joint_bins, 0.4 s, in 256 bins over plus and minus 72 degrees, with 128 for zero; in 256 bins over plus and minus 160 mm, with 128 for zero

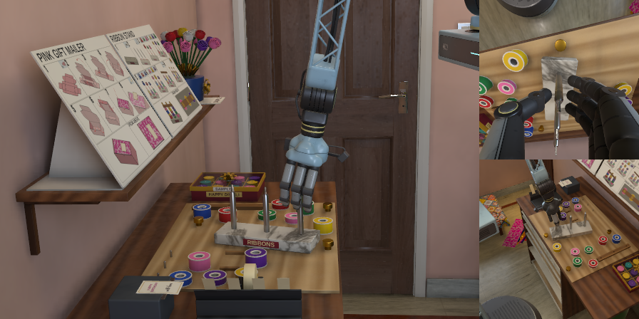R joints -34 63 -26 122 -55 -19 12, 588 63 142, 18 -7 -98, 41 91 1, 27, tips 0 -26 176, 30 24 178, 0 24 178, -30 24 178. Torso joints 860. Camera 799 1703 680, -3 -97 -25, -100 5 -4

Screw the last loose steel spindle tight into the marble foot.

147 122 144 123 86 139 142 45 128 128 128 128 128 128 128 128 128 128 128 128 128
